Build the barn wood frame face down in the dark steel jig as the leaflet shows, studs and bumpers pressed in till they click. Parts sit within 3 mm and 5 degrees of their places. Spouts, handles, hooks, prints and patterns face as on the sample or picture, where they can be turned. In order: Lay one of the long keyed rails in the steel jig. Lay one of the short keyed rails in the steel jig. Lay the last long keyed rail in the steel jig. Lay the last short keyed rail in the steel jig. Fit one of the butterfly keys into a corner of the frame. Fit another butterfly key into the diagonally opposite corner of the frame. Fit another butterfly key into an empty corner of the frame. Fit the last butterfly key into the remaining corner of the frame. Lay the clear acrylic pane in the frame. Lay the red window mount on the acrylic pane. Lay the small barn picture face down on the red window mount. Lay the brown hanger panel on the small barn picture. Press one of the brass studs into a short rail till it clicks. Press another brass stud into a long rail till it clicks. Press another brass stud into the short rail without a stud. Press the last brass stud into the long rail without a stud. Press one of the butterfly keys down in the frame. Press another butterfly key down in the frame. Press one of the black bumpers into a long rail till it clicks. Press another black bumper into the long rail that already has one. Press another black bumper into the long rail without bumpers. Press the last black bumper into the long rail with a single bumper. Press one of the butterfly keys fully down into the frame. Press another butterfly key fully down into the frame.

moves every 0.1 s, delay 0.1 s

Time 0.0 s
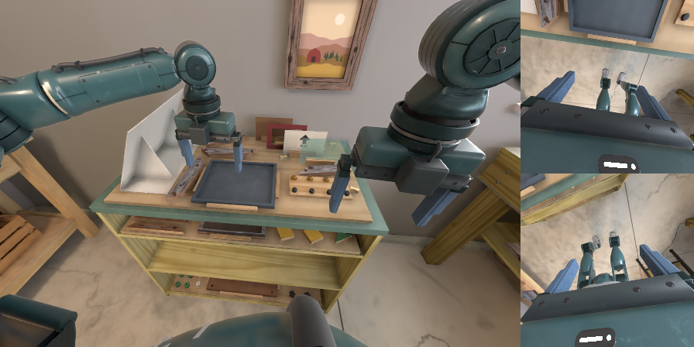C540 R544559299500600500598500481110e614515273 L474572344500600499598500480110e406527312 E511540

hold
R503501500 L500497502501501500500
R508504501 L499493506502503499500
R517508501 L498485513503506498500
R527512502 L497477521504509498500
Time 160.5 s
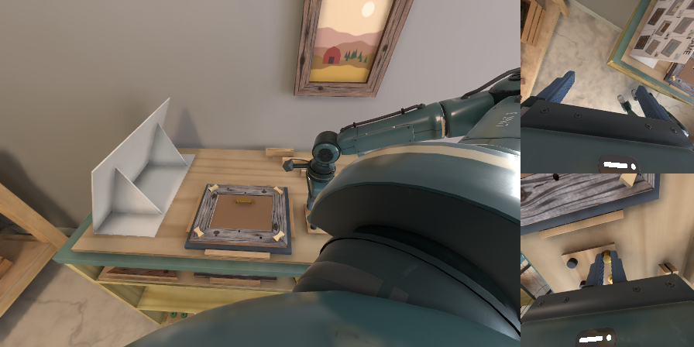C542 R538619348498600500506500600014e599527321 L356529287493594533598500519110e385513208 E455542

R461486499
R451492498
R448495497
R446496497
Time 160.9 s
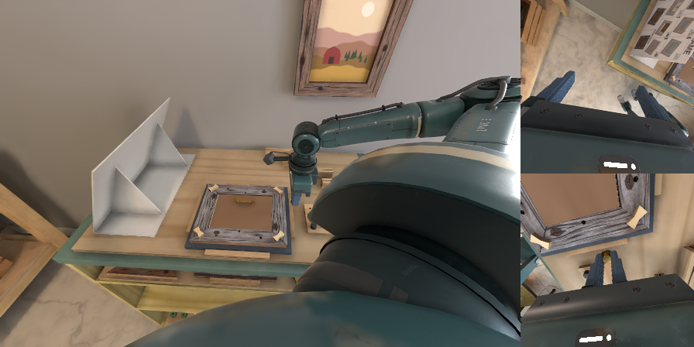C542 R523613347499600499506501600014e593535329 L356529287493594533598500519110e385513208 E455542

R446497498
R446497498e454531526
R447497497e451526522
R447497497e447520519
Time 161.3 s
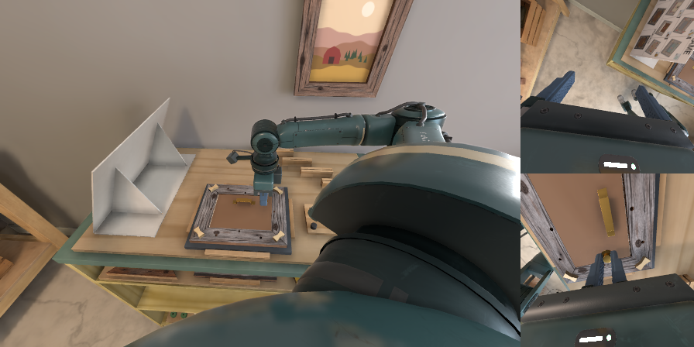C542 R500611346499600499505501600014e576550342 L356529287493594533598500519110e385513208 E455542

R447497497
R448497498
R453498497
R461498497
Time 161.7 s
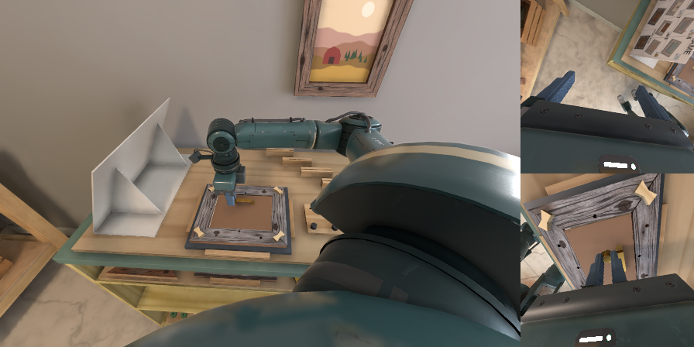C542 R476610344499600499505501600014e552559349 L356529287493594533598500519110e385513208 E455542

R472498499
R483499500
R492499500
hold
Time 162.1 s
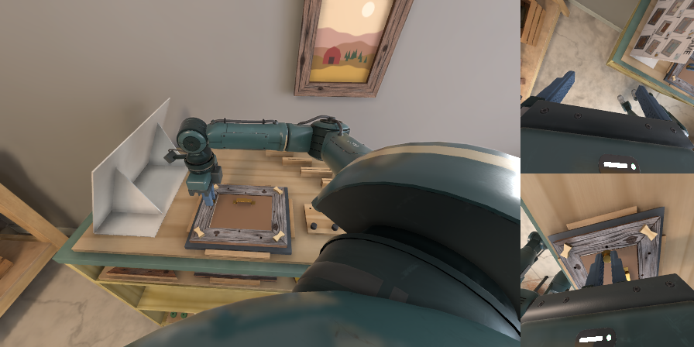C542 R463609344499600499505501600014e539561349 L356529287493594533598500519110e385513208 E455542

R500500499
hold
hold
hold
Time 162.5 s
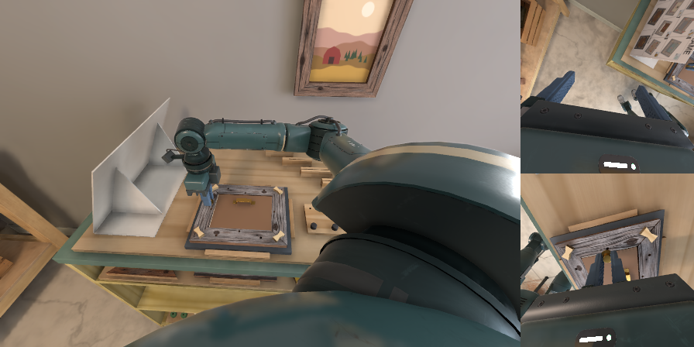C542 R463609343499600499505501600014e539561349 L356529287493594533598500519110e385513208 E455542

hold
R500505500
R500509501
R500512501
R501514500
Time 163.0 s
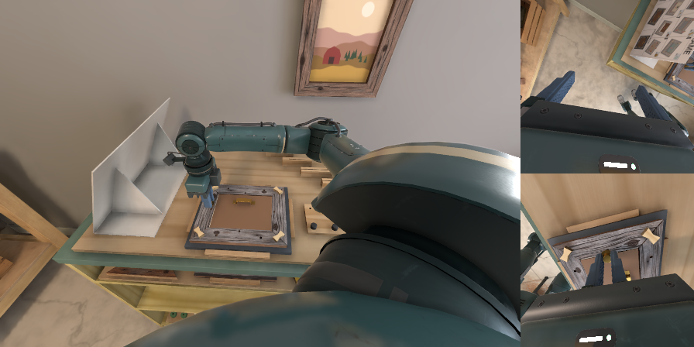C542 R463611344499600499505501600014e539562349 L356529287493594533598500519110e385513208 E455542

R501512500
R500509500
R500508500
R501510500
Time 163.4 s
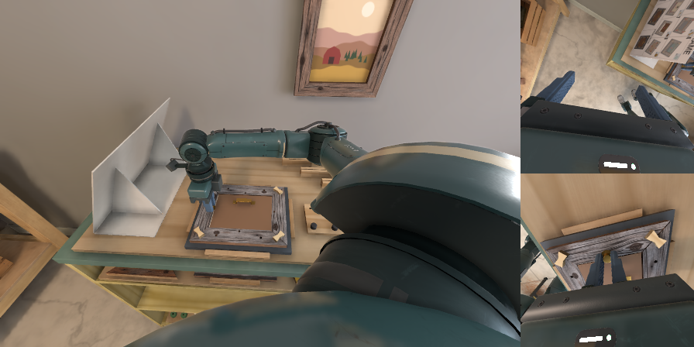C542 R463616344499600499505501600014e539564349 L356529287493594533598500519110e385513208 E455542

R502512500
R503517499500500499500
R504521499
R504523499
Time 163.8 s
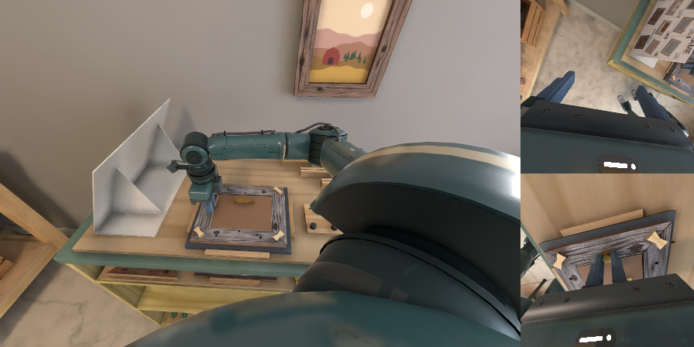C542 R463617344498600501505500600014e539565349 L356529287493594533598500519110e385513209 E455542

R504524499
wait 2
R503518499
R502512500
R501507500
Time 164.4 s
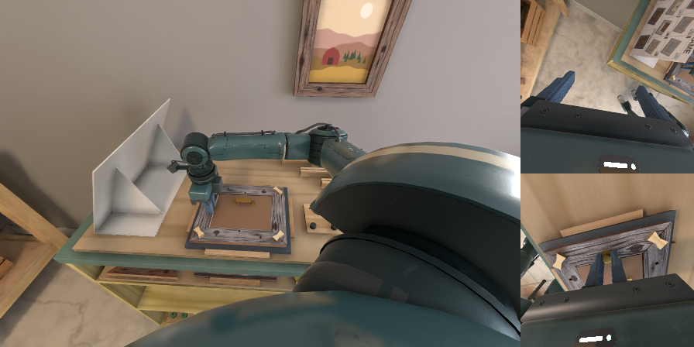C542 R462617345498600501505499600014e539565349 L356529287493594533598500519110e385513209 E455542

R500502500499500498510
R500501500
hold
hold
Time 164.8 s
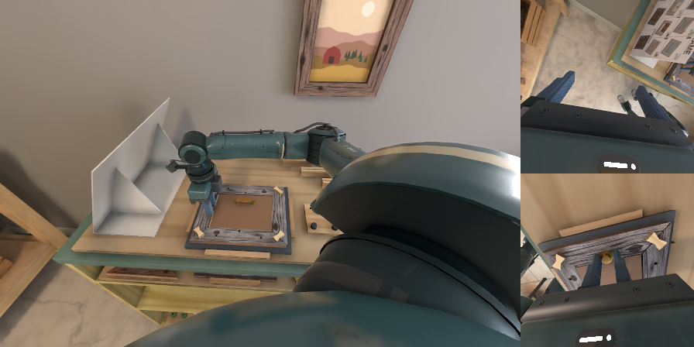C542 R463617344500600500505500600024e539564348 L356529287493594533598500519110e385513208 E455542

hold
hold
R500497500
R500493500
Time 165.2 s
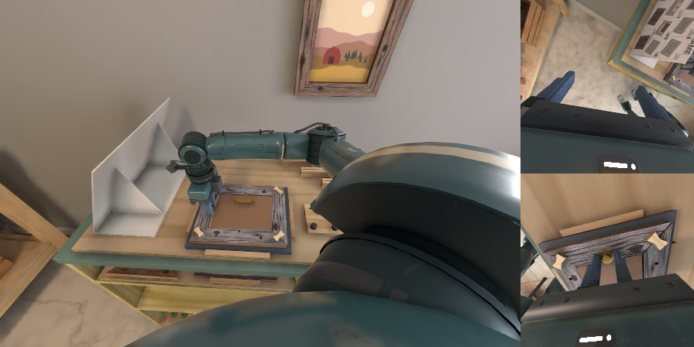C542 R463617344500600500505500600024e539564348 L356529287493594533598500519110e385513208 E455542

R500487500
R500484501
R500486501
R500491500
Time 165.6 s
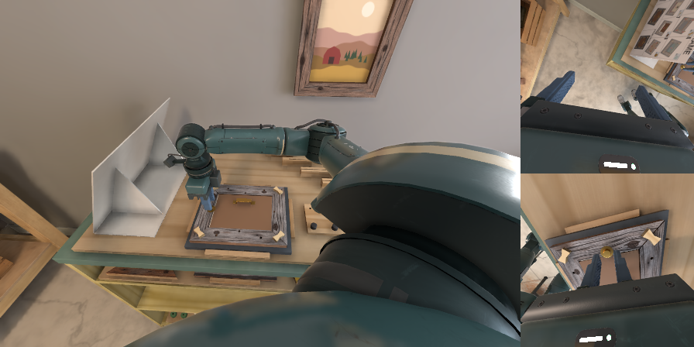C542 R463611344500600500505500600024e539563349 L356529287493594533598500519110e385513208 E455542

R500496500
hold
R500500500
hold
B500500499
B500504490
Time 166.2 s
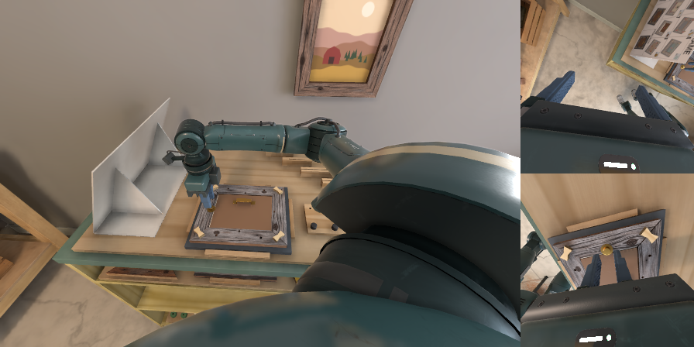C542 R463610344500600500505500600024e538562349 L356529287493594533598500519110e385513208 E455542

B500512473
B499520456
B499525444
B500527438
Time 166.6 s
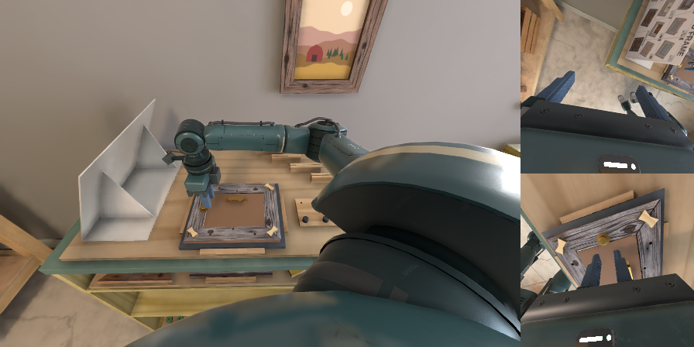C542 R463610344500600500505500600024e537562351 L356529287493594533598500519110e386513207 E455542

B500526440
B500522449
B500516464
B500507482
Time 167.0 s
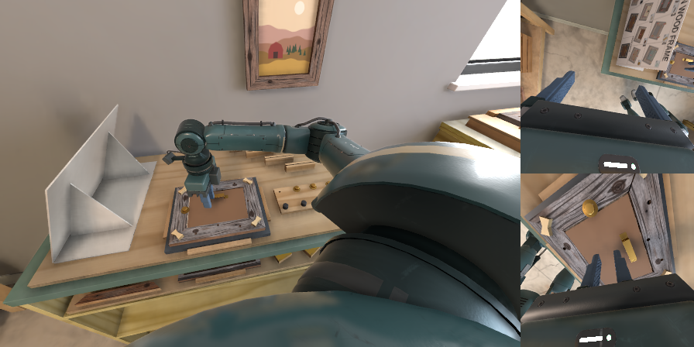C542 R463610344500600500505500600024e537562350 L356529287493594533598500519110e386513207 E455542

hold
hold
hold
hold
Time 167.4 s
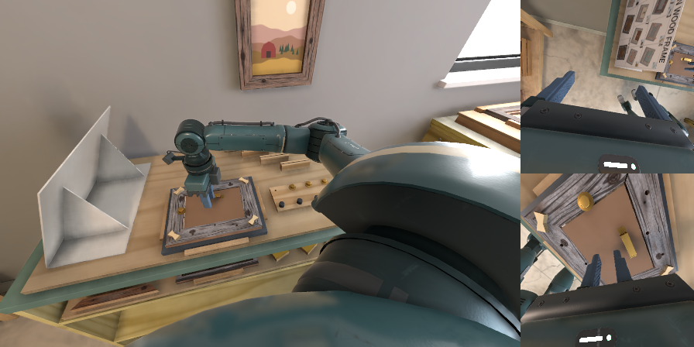C542 R463610344500600500505501600024e538562349 L356529287493594533598500519110e385513208 E455542

hold
hold
R505500502500501500503
R512501505
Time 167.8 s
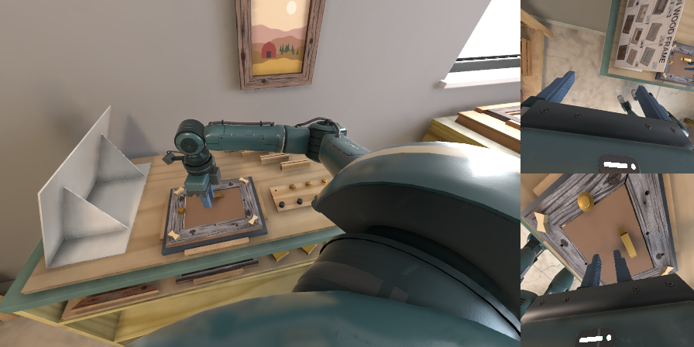C542 R463610344500600500505500600024e538562349 L356529287493594533598500519110e385513208 E455542

R523501509500502500500
R533502513500504500500
R542502517500505500500
R548503519500505500500
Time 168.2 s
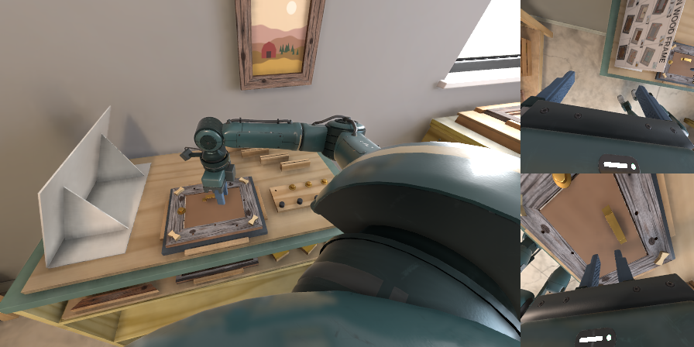C542 R475610349500600500510500600027e548560349 L356529287493594533598500519110e385513208 E455542

R549503520500505500500
R549502520499505500500
R549502519499505500500
R549503520500505500500
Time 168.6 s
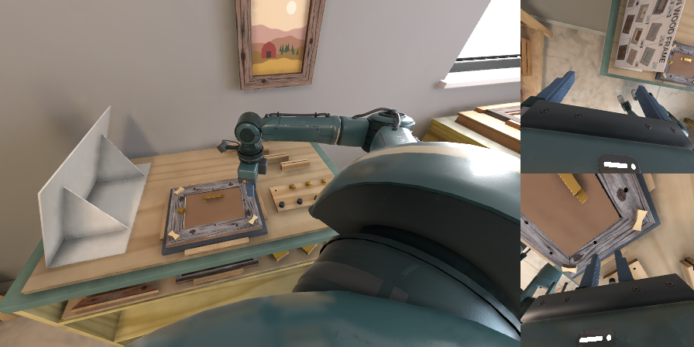C542 R496612358499600499518501598027e569554345 L356529287493594533598500519110e385513208 E455542

R550503520500505500500
R548502519500505500500
R543502517500505500500
R537502515500504500500
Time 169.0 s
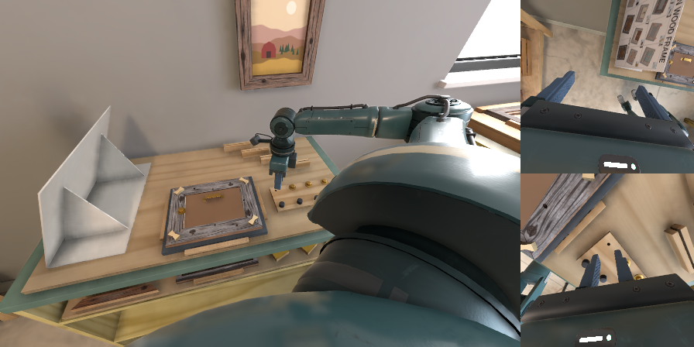C542 R517613366498600499525501597027e584545337 L356529287493594533598500519110e385513208 E455542

R526502511500503500500
R516501506
R507500503
R502500501
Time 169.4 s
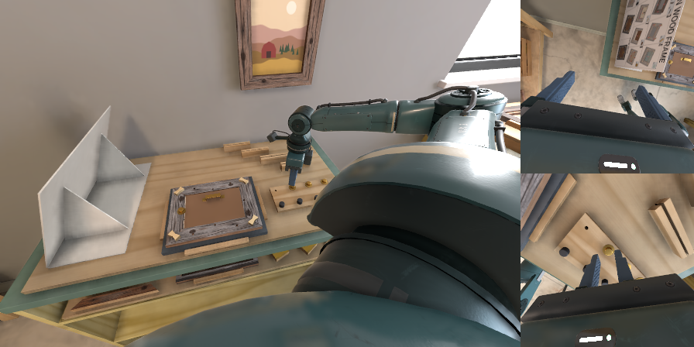C542 R527614370498600499529501596027e590539333 L356529287493594533598500519110e385513208 E455542

hold
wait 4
R500504500
R500508500500501500500
R500512500
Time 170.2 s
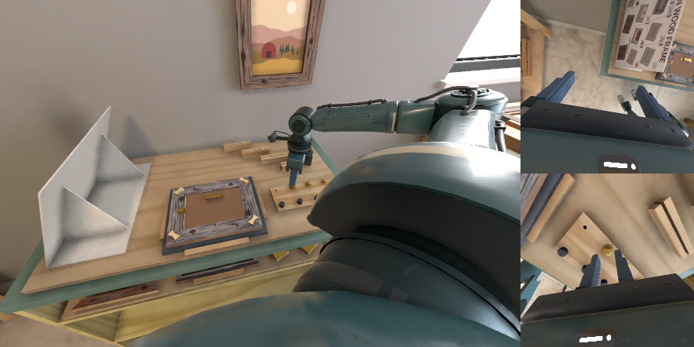C542 R527615370498600499529501596027e590539333 L356529287493594533598500519110e385513208 E455542

R501515501
R501514500
R500510500
hold
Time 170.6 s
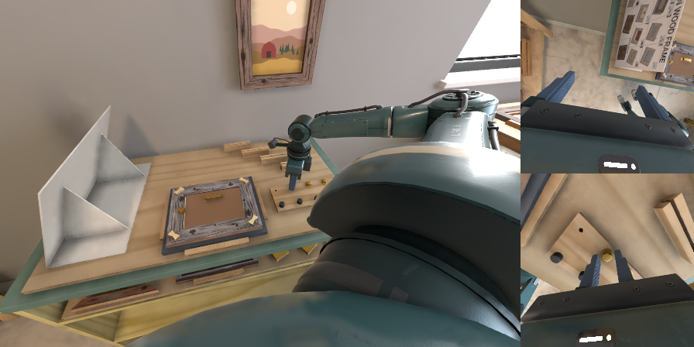C542 R527621370498600499530501595027e589540333 L356529287493594533598500519110e385513208 E455542

R500501500
R500500500500500500473
hold
hold
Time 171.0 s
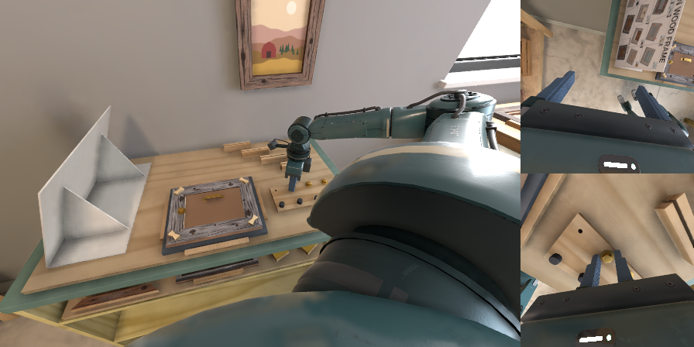C542 R527621371498600499530501595021e589541334 L356529287493594533598500519110e385513208 E455542

hold
hold
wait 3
R500495500
R499490500
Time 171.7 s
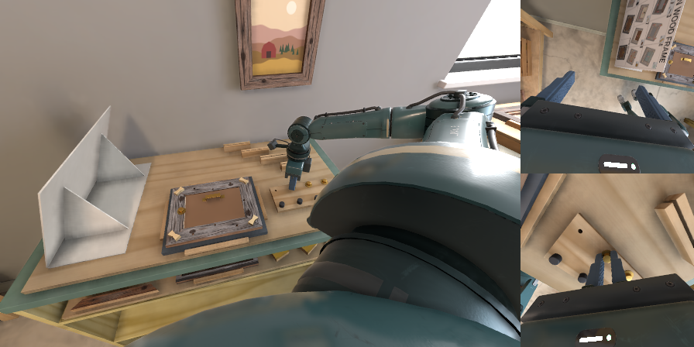C542 R527621371498600499530501595013e589541334 L356529287493594533598500519110e385513208 E455542

R491485499
R481482498
R467485497
R457491497
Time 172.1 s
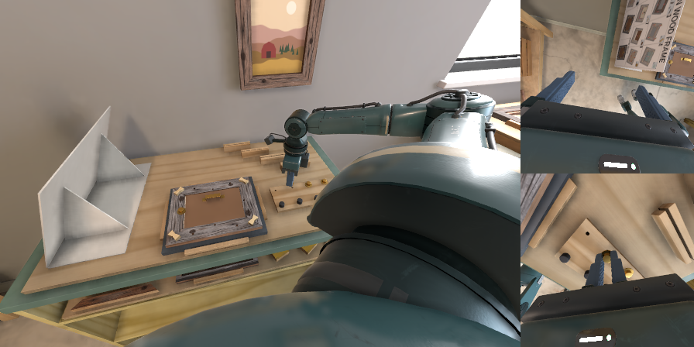C542 R523615370498600499530501596013e588541334 L356529287493594533598500519110e385513208 E455542

R452495497e468521520
R451496496
R451496496
R451497496
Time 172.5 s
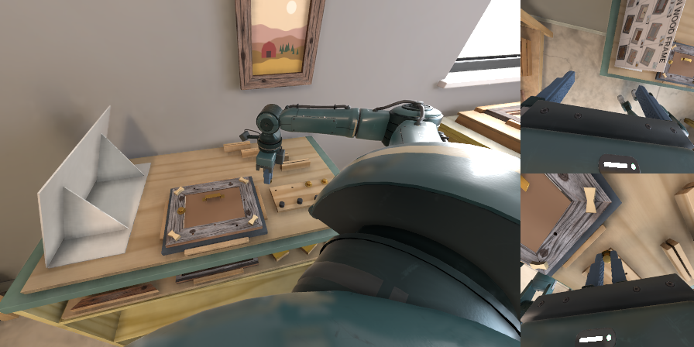C542 R503612368499600499529501596013e575550342 L356529287493594533598500519110e385513208 E455542

R451497497
R451497496
R452497496
R453497496
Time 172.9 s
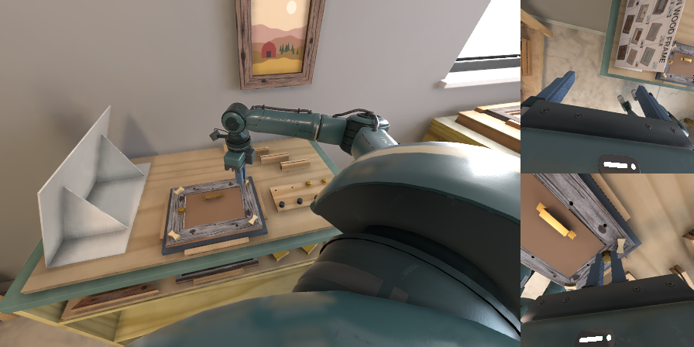C542 R482610366499600499529502596013e556557348 L356529287493594533598500519110e385513208 E455542

R459497497
R466498497
R477499498
R486499499
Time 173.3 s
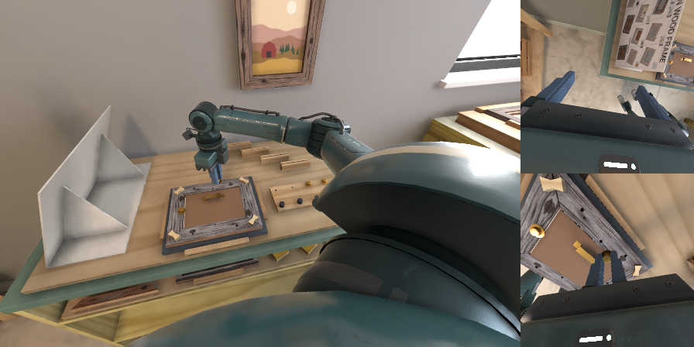C542 R464609365499600499529502596013e538560350 L356529287493594533598500519110e385513208 E455542

R494499500
hold
R500500500
hold
hold
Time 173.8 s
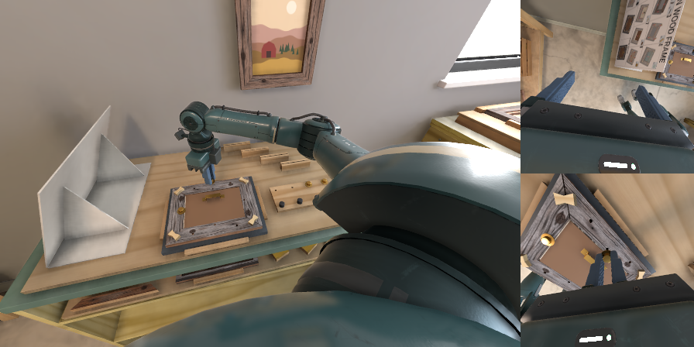C542 R460608365499600499529501596013e535560350 L356529287493594533598500519110e385513208 E455542

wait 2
R500505500
R500510500
R500513500
R500513500
